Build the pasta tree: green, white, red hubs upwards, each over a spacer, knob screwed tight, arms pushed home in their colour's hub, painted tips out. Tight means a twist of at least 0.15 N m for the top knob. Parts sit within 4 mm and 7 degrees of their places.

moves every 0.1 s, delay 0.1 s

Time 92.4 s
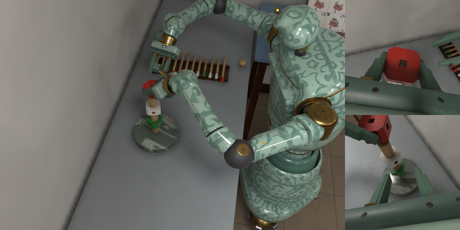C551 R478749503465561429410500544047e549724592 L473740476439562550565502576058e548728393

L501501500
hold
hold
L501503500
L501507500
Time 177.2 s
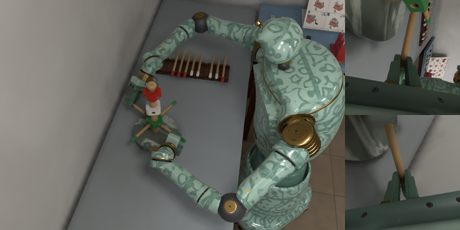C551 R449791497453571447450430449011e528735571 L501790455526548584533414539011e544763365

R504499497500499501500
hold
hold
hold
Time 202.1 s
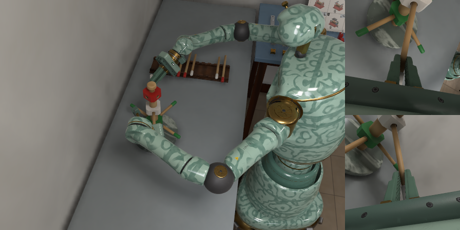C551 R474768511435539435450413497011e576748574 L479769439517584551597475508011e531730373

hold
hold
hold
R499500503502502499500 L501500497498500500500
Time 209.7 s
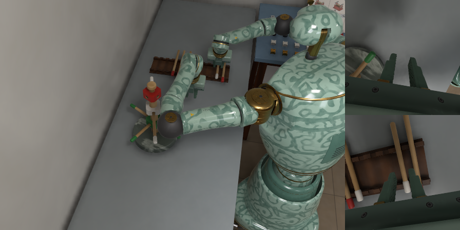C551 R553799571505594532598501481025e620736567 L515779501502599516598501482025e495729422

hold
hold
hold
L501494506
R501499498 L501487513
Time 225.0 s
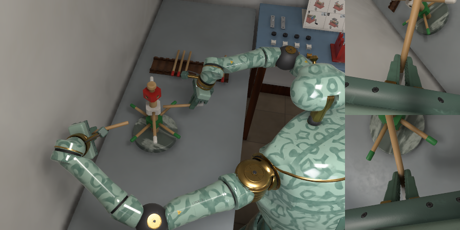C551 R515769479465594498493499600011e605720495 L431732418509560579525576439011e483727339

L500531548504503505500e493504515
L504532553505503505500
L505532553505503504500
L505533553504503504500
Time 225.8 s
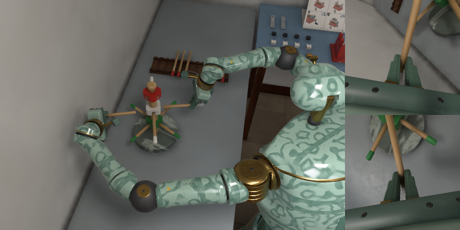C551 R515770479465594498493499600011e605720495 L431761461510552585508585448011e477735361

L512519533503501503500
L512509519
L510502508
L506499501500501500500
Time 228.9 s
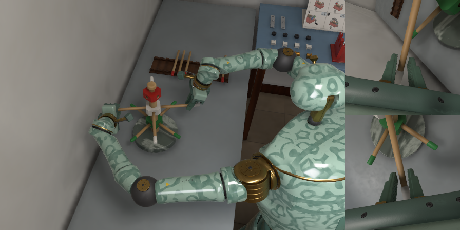C551 R512770479465594498493499600022e602720492 L440769473509549586503587450022e477740367

R511500500500500494500 L490499499500497502500
R521502501501500488500 L480500499500493503500e499496504
R531504502502500482500 L470500499500490506500
R533503502502500482500 L469500499500490507500
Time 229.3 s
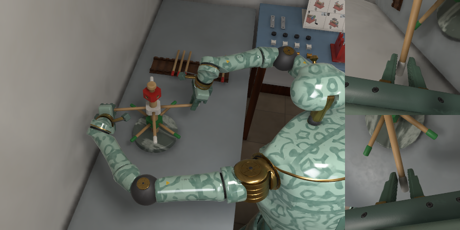C551 R518770479478597499493500600022e601718492 L433769473501550587504587450022e477739368

R526502502501500486500 L476501499500492505500
R516501501500500491500 L486500500500494503500
L495499500
R502499499500500499479 L499498499500500500479
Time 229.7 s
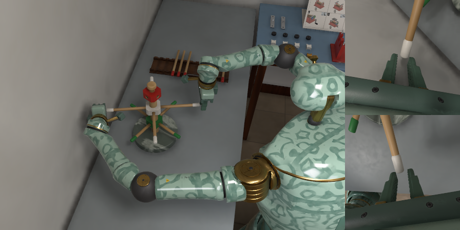C551 R527771480495600500493500600022e601714490 L424769473489549586503587451022e477739370

hold
L501499500
hold
R499500500 L503500500
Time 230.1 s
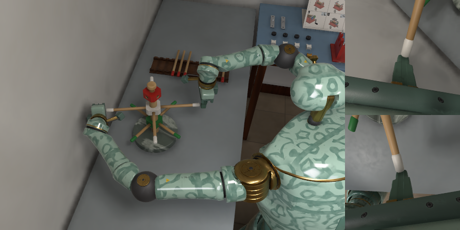C551 R528771480496600500493500600000e601714490 L424769473489549586503587451000e477739371

R496500499 L507500500
R494499499 L509500501
R493498499 L510499502
R492498499 L514499504
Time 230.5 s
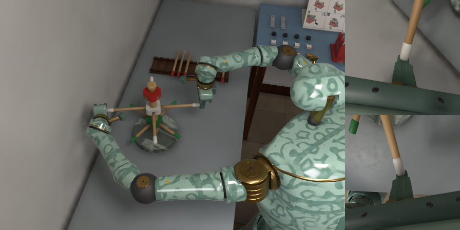C551 R526771480496600499494500600000e600714489 L425769473488549586503587451000e477739369

R491499498 L517500505
R492499499 L517500504
R492498499 L517500504
R493498499 L516500505
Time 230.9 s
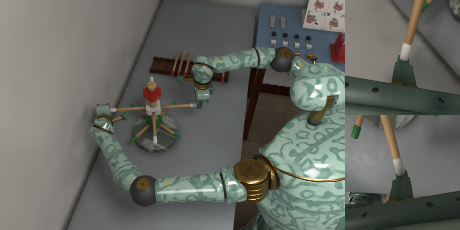C551 R523771479497600499494500600000e597715486 L428769473487549586503587451000e477738367

R494498499 L515500505
hold
R494498499501499502500 L515500505
hold
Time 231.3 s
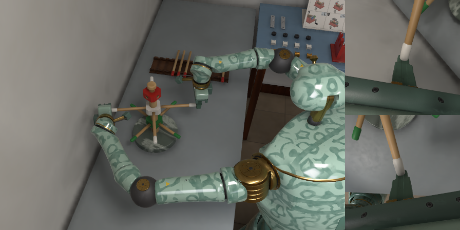C551 R523771479498600499494500600000e596715485 L429769473486549586503587451000e477738366

hold
R498499499 L507499503
R501499499 L500498500
R503500500 L495496496
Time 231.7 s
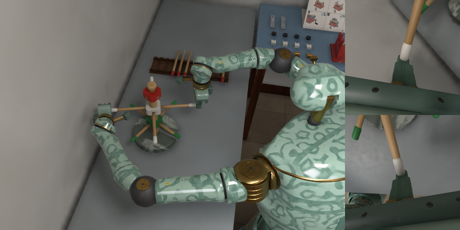C551 R523771479497600500493500600000e596715485 L429769473488549586503587451000e477738367

R505500501500501501525 L492493489500500500525
R508501501500504500500 L493486475
R511503500500508500500 L494477461
R514505500501513500500 L497471450
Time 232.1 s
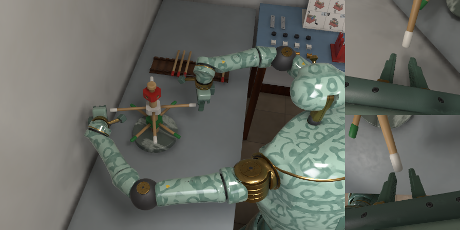C551 R525772480496600500497500600025e598715488 L425765465488549586503587451025e477737364

R515507501501516499500 L501470447
R516509502501520499500e510507512 L508472451498500497500
R516510502501524499500 L518476458495498494500
R516511503501525499500 L536482472491495489500
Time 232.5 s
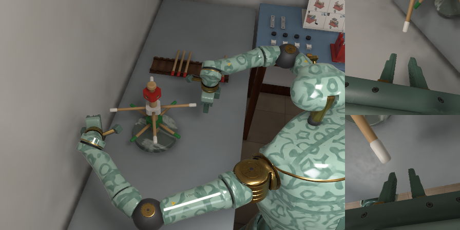C551 R532776480497600503525498597025e603716493 L427752443489551585506586449025e481732345

R517511502502525499500 L552488484488492484500
R517511502502525500500 L561492491486490482500
R516511502502525500500 L565494494484489481500
R516511502502526500500 L566495494484487481500
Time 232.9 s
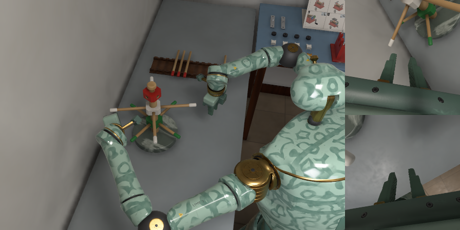C551 R539781481499600506560496580025e608719497 L450747437492568573532571437025e486729334

R516512502502525500500 L565495493484486483500
R515511502502525500500 L565494493483485484500
R515511502502525500500 L566494493483485485500
R516511502503525501500 L566494493483484486500e487492531
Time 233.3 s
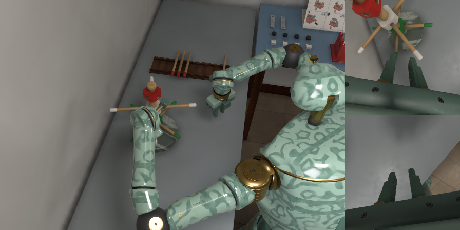C551 R546786482502600508586494551025e612723501 L479745433498585553562543434025e484727337

R516511502503525501500 L566493493482483487500e486487538
R516511502503525501500 L566493493482483488500
R516511502503525501500 L563494496482483490500
R516511502503525502500 L550497506485485492500
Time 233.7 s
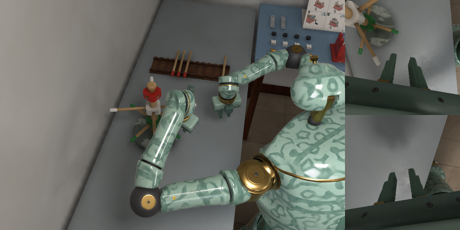C551 R553792483504599511599495514025e616727504 L507742431504595530583514446025e479723352

R516511502503525502500 L535503520489489495500
R515511502503524502500 L517509538493494497500
R514510502503522501500e508514504 L500514552
R511508501503519501500 L493517557500500499500
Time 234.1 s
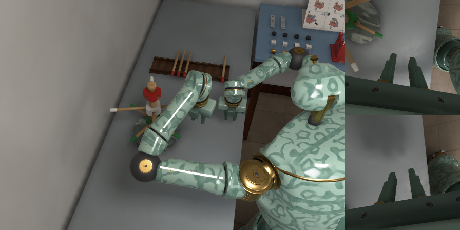C551 R560797484505599514597498476025e620732506 L519745443507598516591501458025e478718376

R509506501502515501500 L492516554
R507504500501510501500 L494511541
R504502500501505501500 L496507526
R502500499501502500500 L498503512
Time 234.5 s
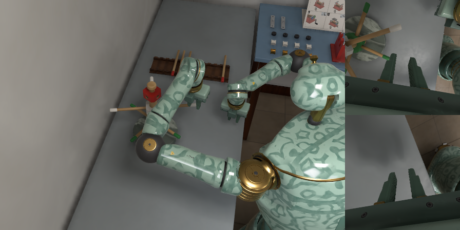C551 R563799484507599515590500457025e623736508 L516751463507599515591500458025e480720393

hold
hold
hold
hold
B502498501
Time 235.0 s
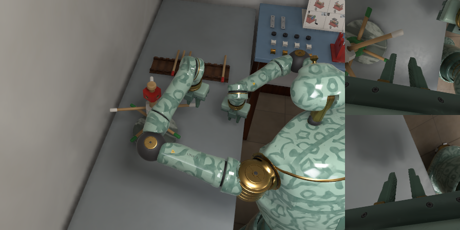C551 R564800484507598516590500456025e623736508 L516752465507598516590501457025e481721395

B503495502
B505493503
B507491504
B509489505
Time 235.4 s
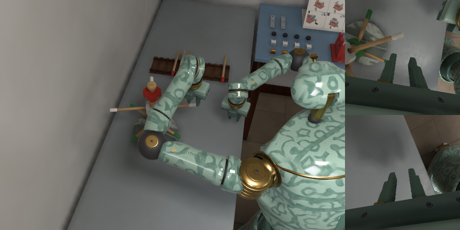C551 R564799486507598516590500457025e623736510 L516752467507598516591501458025e482721397

L500500500 B510487506
B511486506
B513484507
B514481509
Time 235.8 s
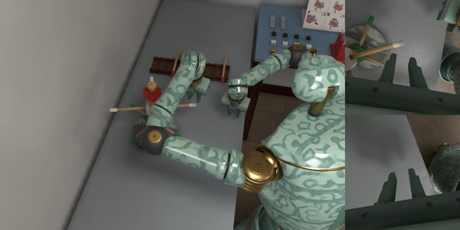C551 R564799492507598516591500459025e623736516 L517752472507598517591501460025e484721401

B516479510
B517479509
B518477510
B519476511
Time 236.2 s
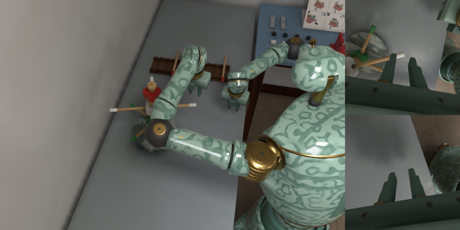C551 R565800502506598516592500461025e623736527 L518752481506598517593501462025e487721408

B520475512
B521474512
B521473512
B521472512
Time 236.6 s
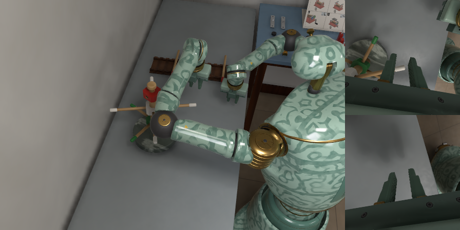C551 R565800514506598516594500465025e622736541 L519752491506598517594501466025e490721416

B522471513
B523471513
B523472513
R500500500 B522472513
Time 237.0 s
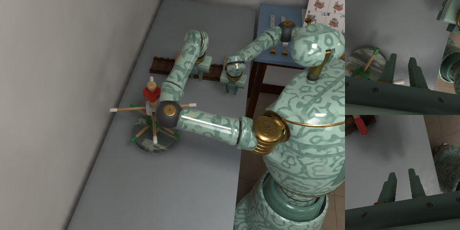C551 R565800527505598517595500469025e621736556 L520752502505598517595501470025e494721427

B522472513
B522472513
B521472512
B521473512
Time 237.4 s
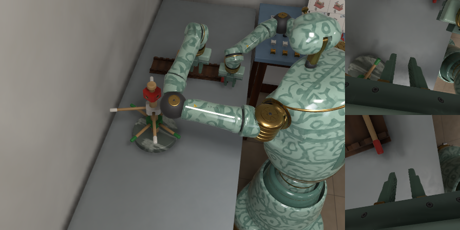C551 R564800540504598517596500472025e619736571 L520752513504598517596501473025e497721436

B520475512
B519476511
B518476510
B518477510
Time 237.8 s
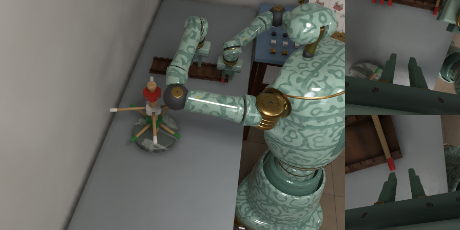C551 R563800551504598517597500476025e616736584 L520752523504598517597501477025e500721446

B516479509
B515481509
B514483508
B512485507
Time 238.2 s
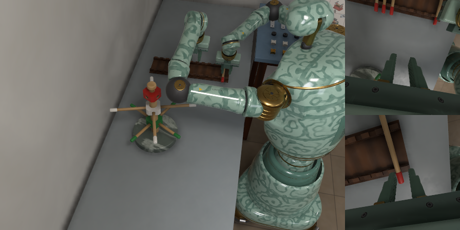C551 R562800560503598517598500479025e614736596 L520752531503598518598501480025e502721454

B510487506
B509489505
B507490504
B506492503
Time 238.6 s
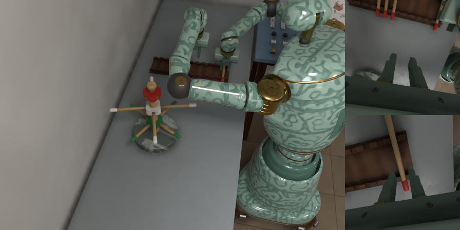C551 R561800566503598517598500480025e612736603 L519752536503598518598501481025e503721459

B504495502
B502498501
hold
hold
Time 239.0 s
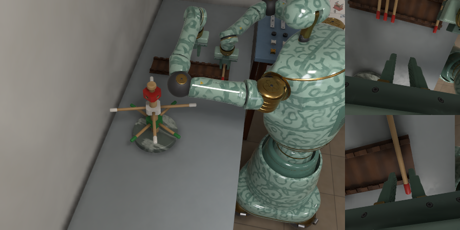C551 R561800568503598517598500481025e612736606 L519752537503598518598501482025e504721461

hold
L498506506
L496515513
L492528523
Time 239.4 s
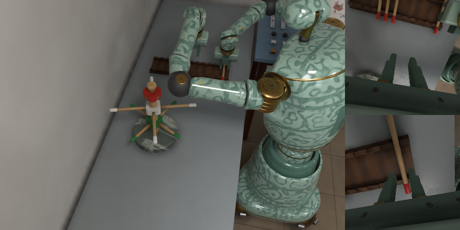C551 R561800568503598517598500481025e612736606 L518754539503598518598501482025e504721462

L488538532
L487544538
L486546540
L486546540
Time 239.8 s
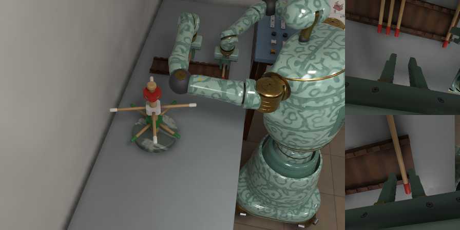C551 R561800568503598517598500481025e612736606 L513771554503599517598500482025e504729472

L486547540
L486545539
L488541536
L491530527
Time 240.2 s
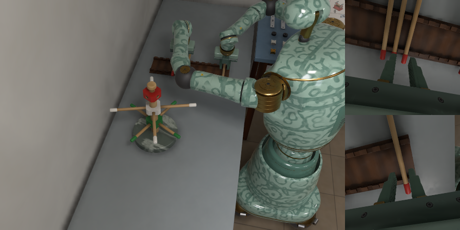C551 R561800568503598517598500481025e612736606 L507792571503599516598500482025e510739488

L494519516
L497509507
hold
hold
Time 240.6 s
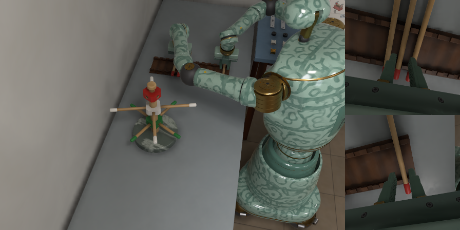C551 R561800568503598517598500481025e612736606 L504799577503599517598501482025e515743497

hold
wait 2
R501506500 L500506501
R501514501 L500513501
R500521502 L500520500
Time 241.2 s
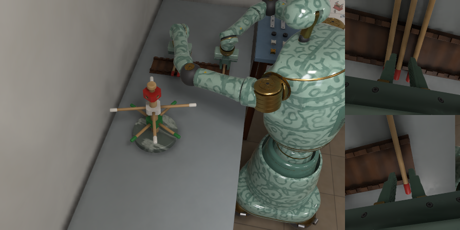C551 R561801568503598517598500481025e612737606 L504800578502598517598501482025e516744497

R500523501 L500523499
R501517500 L500518500
R501509500 L501510500
hold
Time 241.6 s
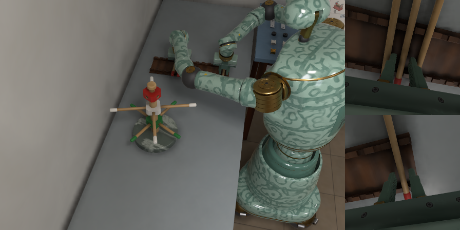C551 R561810569503598517598500481025e612742605 L504809578502599517598501482025e517748498

R500500499
hold
R500500500500499500475 L500500500500500500475
hold
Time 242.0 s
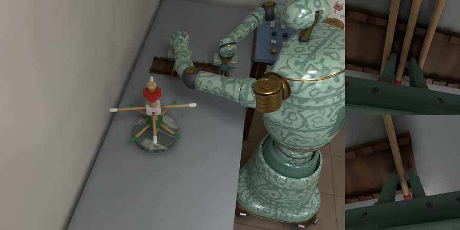C551 R561811568503598517598500481025e612743605 L504810578502598517598501482025e517749498

hold
hold
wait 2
R501499499 L501496499
R501497499 L500491499
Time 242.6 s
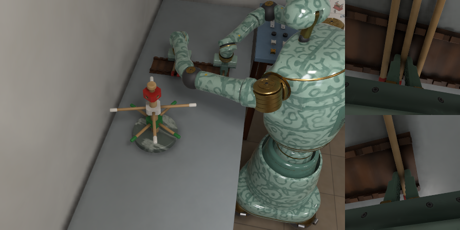C551 R561811568503598517598500482011e612743605 L504810578502598517598501482011e517749498

R500495500 L499479498
R500493500 L497469496
R501490499 L490462488
R501486499 L483459480e487481481
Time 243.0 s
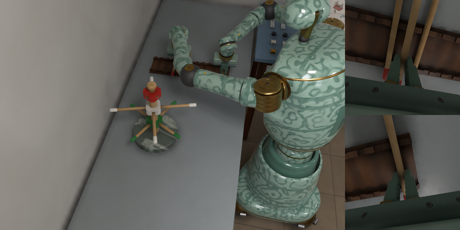C551 R561808569503598517598500482011e612742605 L503800576502598517598501482011e515744496

R500484500 L476460472
R500483500 L472462467
R500485499 L471463465
R500487500 L470463465
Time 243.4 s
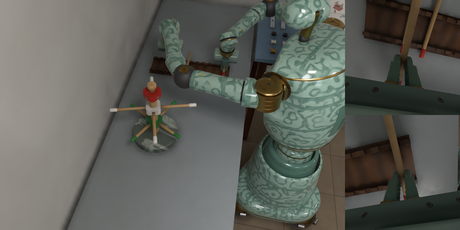C551 R561802568503598517598500482011e612738606 L492783564502598518598501482011e509735486

R501491500 L470463466
R501494500 L470463466
L470463465
L471463466
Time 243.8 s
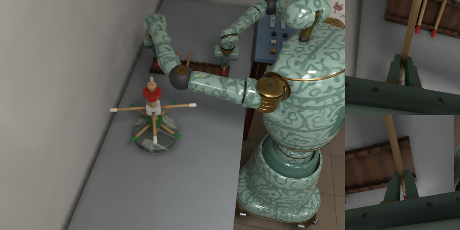C551 R561798569503598517598500482011e612735606 L478766548503598518598501482011e505725474

L472465467
L475468470
L482476478
L488485486
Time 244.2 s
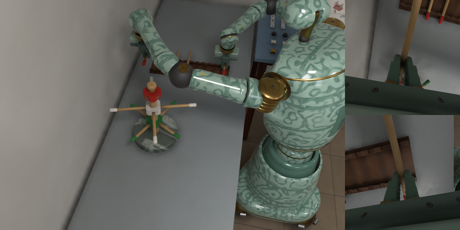C551 R561798569503598517598500482011e612735606 L466751534503598518598500482011e505716468

L494493494
hold
L501499500
hold
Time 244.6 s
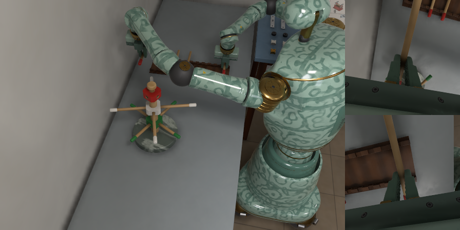C551 R561798569503598517598500482011e612735606 L464749532503598517598501482011e505714468

hold
B498505505
B494514513
B489523521
B485531528
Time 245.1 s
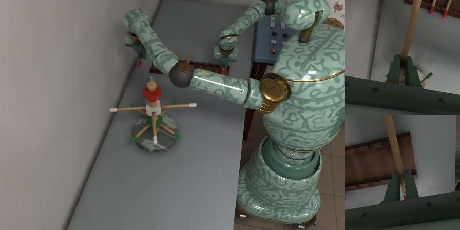C551 R558799565502599517599500483011e609735603 L462749527502599517599501484011e505713462

B482537534
B480542538
B480543539
B480542539
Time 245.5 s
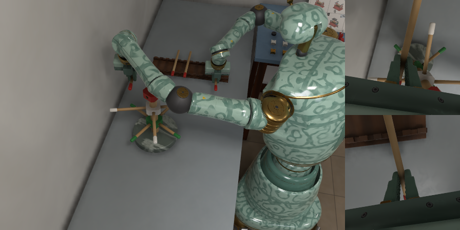C551 R546798538501598517600500494011e592735582 L454749490500598517600501494011e503714431

R501499500 B481539536
B484534531
B488527525
B492518517
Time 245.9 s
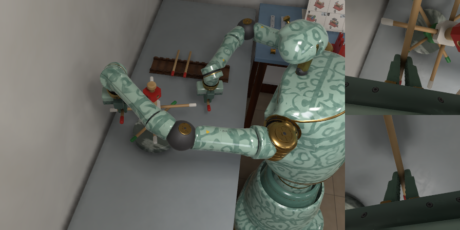C551 R535798508499598518600500505011e576735557 L449749450499598518600501505011e504714397

B496509508
hold
hold
hold
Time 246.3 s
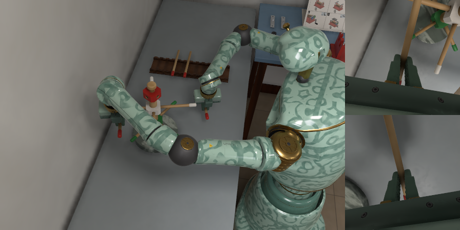C551 R532798499498598518600500508011e572735549 L448749439498598518600501508011e505714388

hold
hold
hold
R501496499501495501500 L502498500500501501500
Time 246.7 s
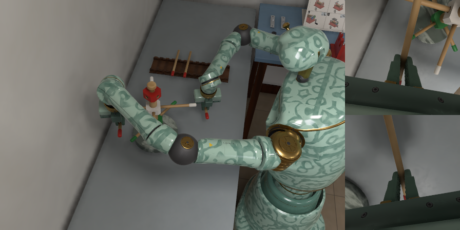C551 R532798500498598517600500508011e572735549 L448749439498598517600501508011e505714388

R500491499503488503500 L503497500501503502500
R500484502506479505500 L503494500502506503500
R499479506510471506500 L501494500503508504500
R496477511513467507500 L498493501504511506500
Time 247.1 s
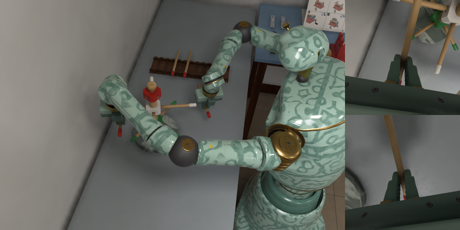C551 R532794500490597521596504526011e572730550 L449748439496598519600503503011e506713386

R493477513515465506500 L494493501505514508500
R489476512518465505500 L490493502505516510500
R486474509520466505500 L486494503505517511500
R484473507522468504500 L485496502504517511500
